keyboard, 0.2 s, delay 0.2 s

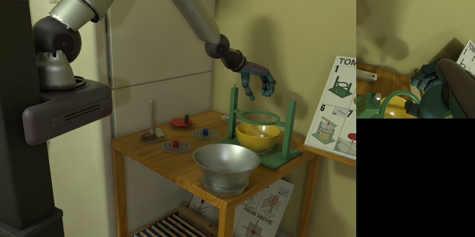R 275 294 1090, 27 96 6, 91 -28 31, 30, tips 15 24 124, 21 69 125, 4 70 125, -13 70 121, -27 72 110. Base. Camera 483, 0 33 94, 100 -1 0

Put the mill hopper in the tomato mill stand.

> a21 r4 s41 i1 q2 l3
